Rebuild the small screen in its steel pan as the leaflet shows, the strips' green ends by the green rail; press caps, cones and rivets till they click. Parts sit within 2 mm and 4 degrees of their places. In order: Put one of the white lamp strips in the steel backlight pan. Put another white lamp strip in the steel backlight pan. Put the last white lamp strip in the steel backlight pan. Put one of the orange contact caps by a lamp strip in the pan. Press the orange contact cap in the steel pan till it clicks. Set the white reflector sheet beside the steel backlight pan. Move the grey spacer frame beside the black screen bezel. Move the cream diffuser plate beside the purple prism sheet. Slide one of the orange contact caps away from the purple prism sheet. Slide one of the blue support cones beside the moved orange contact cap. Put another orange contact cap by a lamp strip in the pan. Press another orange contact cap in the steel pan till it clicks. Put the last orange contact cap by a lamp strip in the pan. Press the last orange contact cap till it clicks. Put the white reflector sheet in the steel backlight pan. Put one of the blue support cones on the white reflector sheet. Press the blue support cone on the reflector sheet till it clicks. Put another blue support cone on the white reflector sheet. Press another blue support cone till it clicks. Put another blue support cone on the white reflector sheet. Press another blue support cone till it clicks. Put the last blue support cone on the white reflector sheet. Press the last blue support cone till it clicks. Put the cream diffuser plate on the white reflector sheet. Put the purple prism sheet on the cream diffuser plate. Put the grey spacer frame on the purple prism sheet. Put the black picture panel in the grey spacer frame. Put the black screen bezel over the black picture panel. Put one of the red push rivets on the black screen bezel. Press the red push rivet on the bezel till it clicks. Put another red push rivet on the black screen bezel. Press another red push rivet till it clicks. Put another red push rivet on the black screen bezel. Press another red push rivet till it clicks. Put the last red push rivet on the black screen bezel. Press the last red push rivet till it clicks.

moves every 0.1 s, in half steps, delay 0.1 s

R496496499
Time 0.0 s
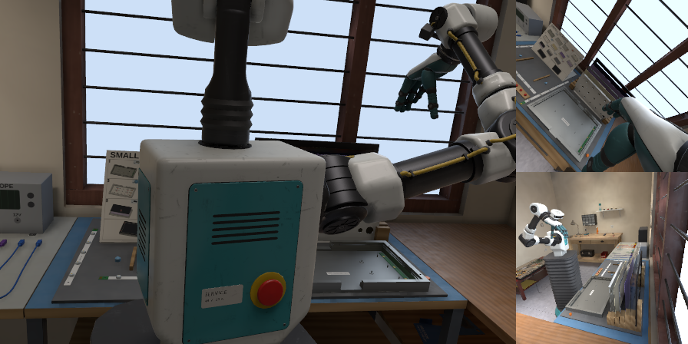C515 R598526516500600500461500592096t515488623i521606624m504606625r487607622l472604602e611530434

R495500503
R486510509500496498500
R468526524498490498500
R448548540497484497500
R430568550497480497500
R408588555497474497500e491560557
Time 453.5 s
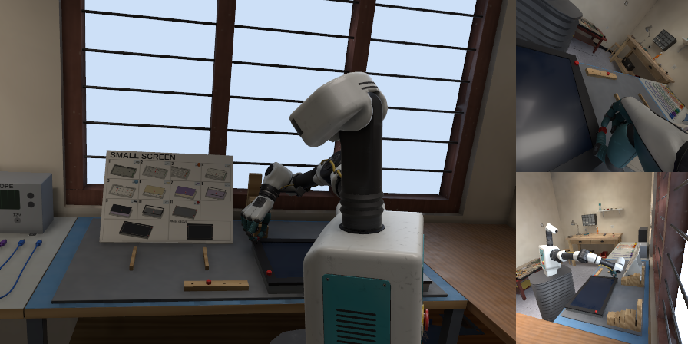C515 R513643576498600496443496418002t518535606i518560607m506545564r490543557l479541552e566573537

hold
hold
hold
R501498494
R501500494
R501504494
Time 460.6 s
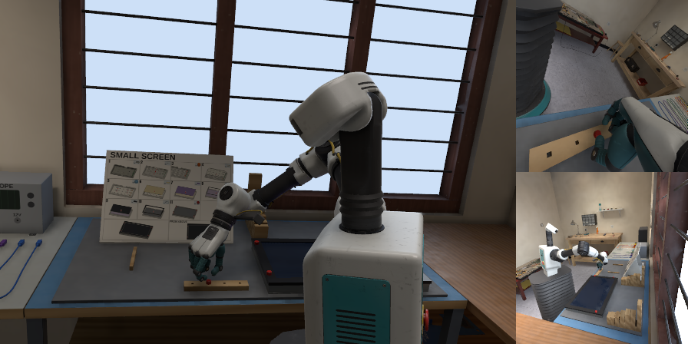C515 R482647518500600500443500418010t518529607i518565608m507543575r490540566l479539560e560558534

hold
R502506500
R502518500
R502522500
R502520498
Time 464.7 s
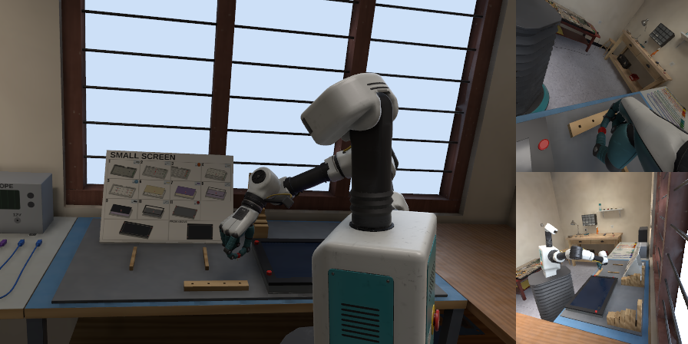C515 R503637530498600498434497425003t518534606i518558608m507545563r490543556l478542551e585560535

B480478429
B478477425
B476475420
B476475419
B476475418
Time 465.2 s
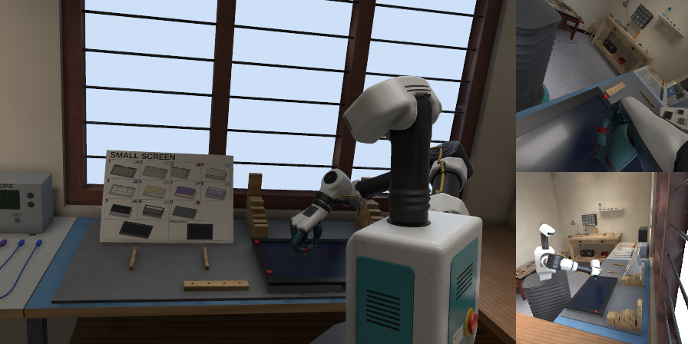C515 R547637546498600498418497443003t518534606i518558608m507545563r490543556l478542551e631559530

B477475420
B478476425
B479478430
B482481437
B485483445
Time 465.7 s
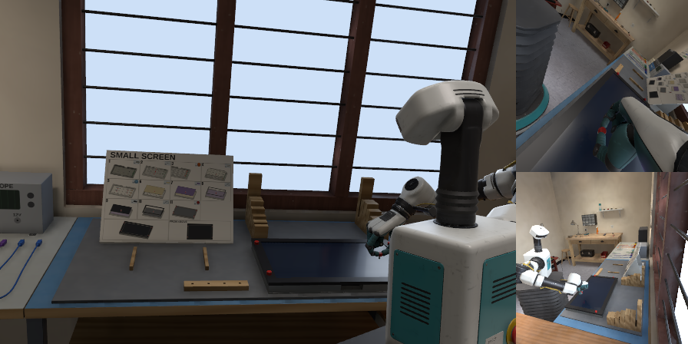C515 R607637549497600499404497471003t518534606i518558608m507545563r490543556l478542551e678559511

B488486456
B490489467
B494493479
B497497490
Rt501507498i502491495
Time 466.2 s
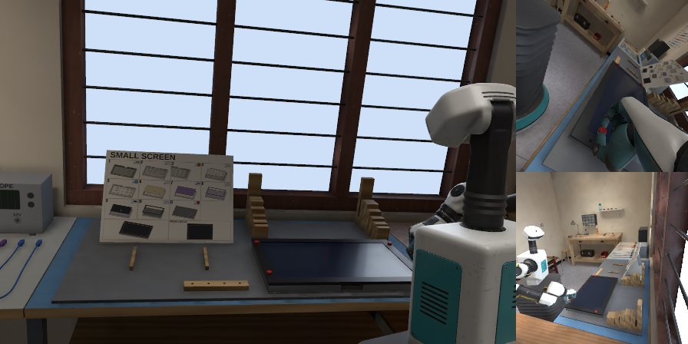C515 R632636545497600500401497483003t518534606i518558608m507545563r490543556l478542551e700559497

hold
hold
hold
hold
hold
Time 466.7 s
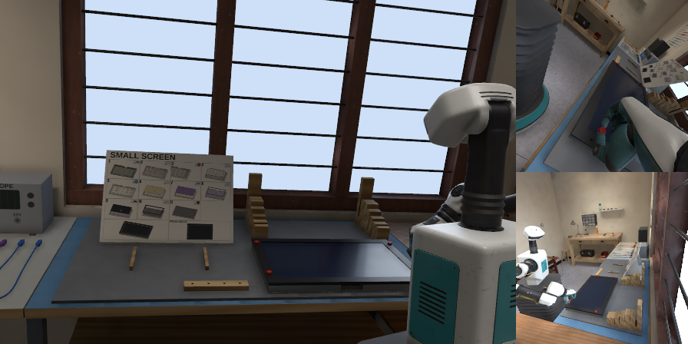C515 R631636545497600499401497483003t518534606i519558608m507545563r490543556l478542551e700559496

hold
R504510501
R507524506500500502500
R507532506
R505526503502500502500
R502514498
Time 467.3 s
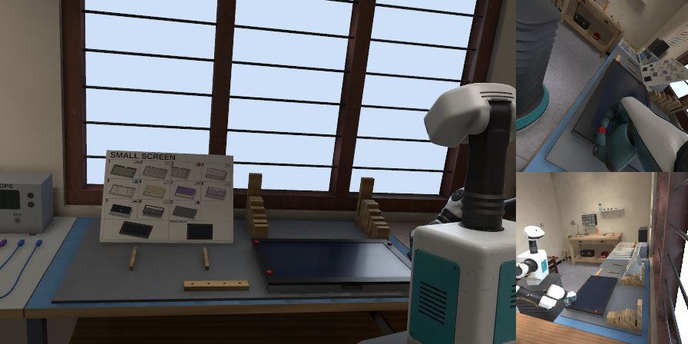C515 R632641546496600499402496483002t518534606i519558608m507545563r490543556l478542551e700560497

hold
R499498496
hold
hold
R498498500
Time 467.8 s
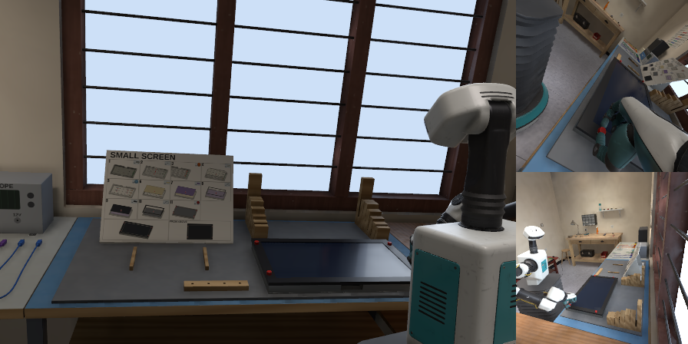C515 R633643546496600500402496483003t518534606i519558608m507545563r490543556l478542551e700562497

R496498499
hold
hold
R498500498
R500504498
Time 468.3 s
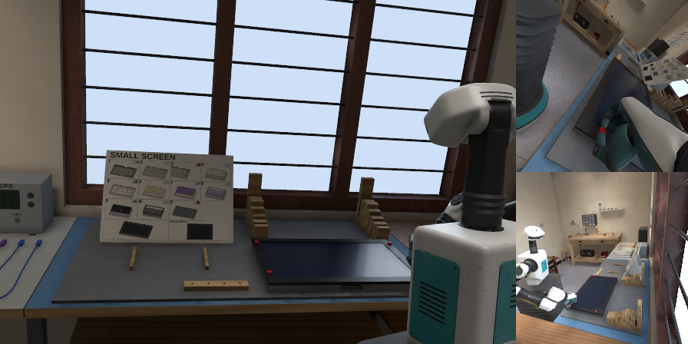C515 R632643547496600500402496483003t518534607i519558608m507545563r490543556l478542551e699561498

R500506498
R498506498
R499504496
R499500496
hold
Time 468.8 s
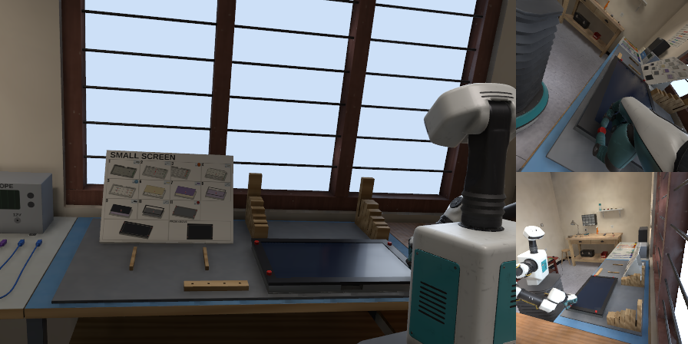C515 R633646547496600500402496483003t518534607i519558608m507545563r490543556l478542551e699561499

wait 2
R498500498t501512494i502487492r500500501
R500504498i502488492
Rt500504499i499496498r500499500
Rt501499500i497501500r500500499
R499498496500500500500t501496500i497503500
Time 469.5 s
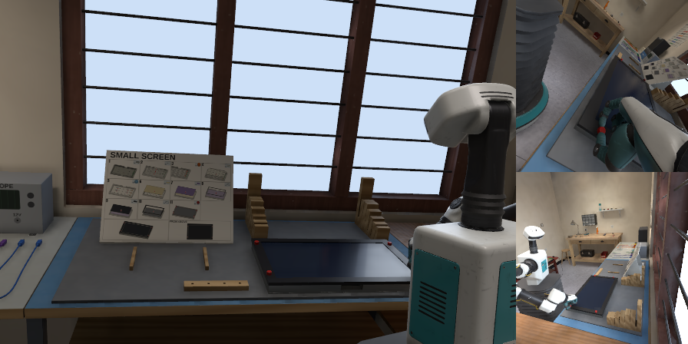C515 R633646547496600500402496483002t517534606i523557608m507545563r490543557l478542551e699562499

R498498498i499503500
hold
R498494498t500501500i499502500m500499503r500499502l500499501
R498486498t500501500m500499507r500497503l501498505
R499476496i499501500m500498507r500498506l500499503
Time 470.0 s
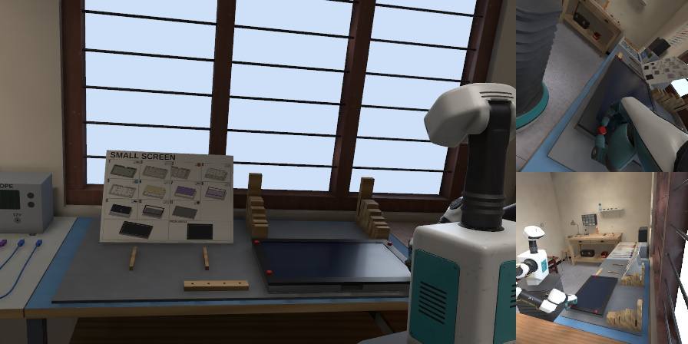C515 R633646547496600499402496483008t518530606i519561608m507545564r490543556l478542551e699562499

Rm500500506r500499504l501499505
R499490496m500500504l501499504
Rm499500503r500500502
Rt499505500i500495500m499500502r500500504l500499503
hold
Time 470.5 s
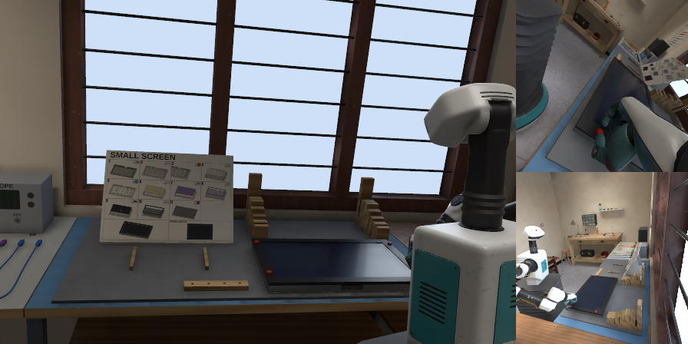C515 R633644547495600499402495483007t518531606i518562608m506544573r490541562l479539558e699561498

R500496498t500504500i501495500m500500501l500500501
Rt500502500i501495500
Ri500495500
R498496498t500496500i500495500
Rt500500499i500497498
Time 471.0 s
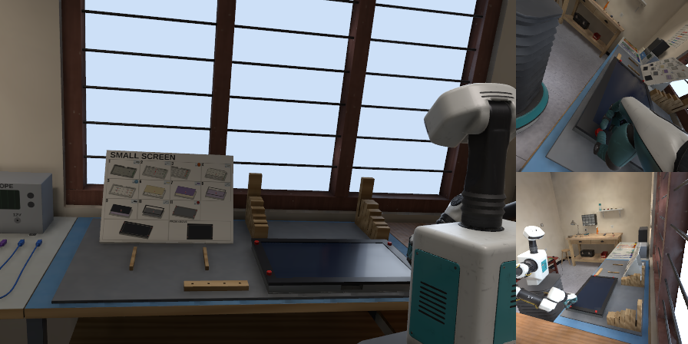C515 R633644547496600499402495483000t517537606i519555608m506543574r490541566l479539560e699561498

Rt501508496i502492495m500500498r500500498l500500498
R498500498t500504500i500498499m500501500r500500501l501500500
R498508498t500503501i500500501m500500501r500500501
R498512498t500503502l500500501
R498514498t500503501
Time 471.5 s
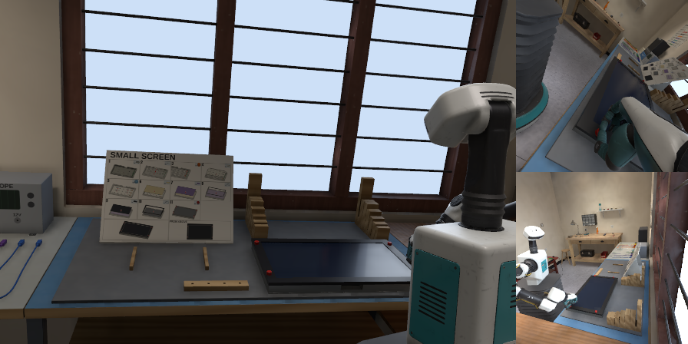C515 R632644547495600499402495483000t517539605i519551607m506544574r490540566l479539559e699561498

R498518498t500503501
R498520498t500503501
R498520498
hold
R498520498t500502502
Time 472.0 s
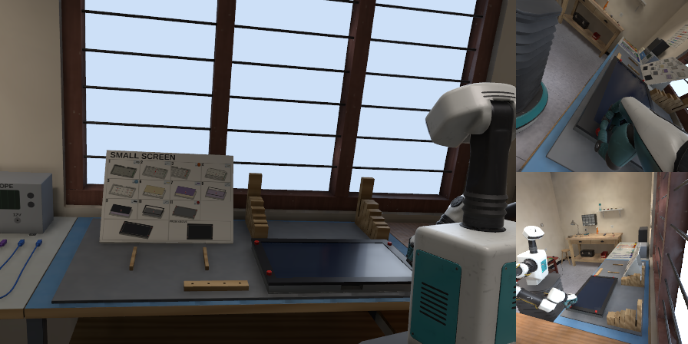C515 R633645547495600500401495483000t517540605i520552606m506543574r490541566l478539560e698561499

hold
Rt500498501i499502501
R498518498t501505498i500495498m500500498r500500498l501500498
R498506498t502512494i502489494m500500497r500500497l501500497
R498492498t503515492i503487493r500500498l501500498
R497480497t502509495i501493496m500500499
R497464495t501500499i500502500m500500501r500500501l500500501
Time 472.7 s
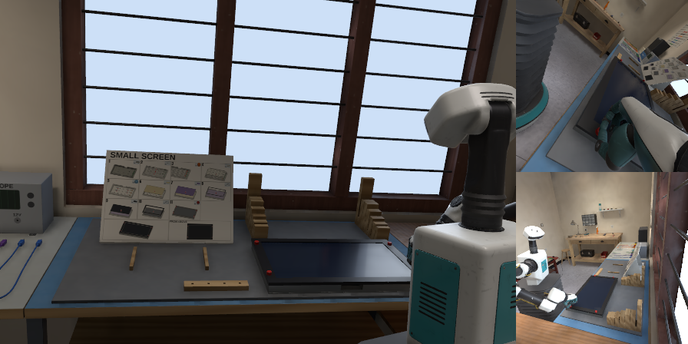C515 R633644547496600499402496483000t517540604i520551606m506543572r490540564l479539557e699561499

R499444485t499482502i498521502m500500503r500500502l500500502
R503426478t497473508i496528509
R504414474t496475510i495528510
R504410474t497485507
R502414474t499493503
